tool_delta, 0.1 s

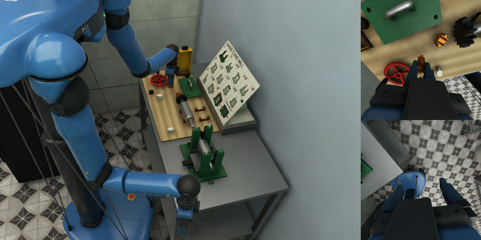R 74 1032 464, 0 100 0, -12 0 -99, 94. L 10 1157 1381, 0 100 0, -24 0 -97, 19. Base. Camera 1253, 4 73 68, 100 -6 0

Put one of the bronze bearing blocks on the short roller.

R500501500 L510516466500500498481 B500500500
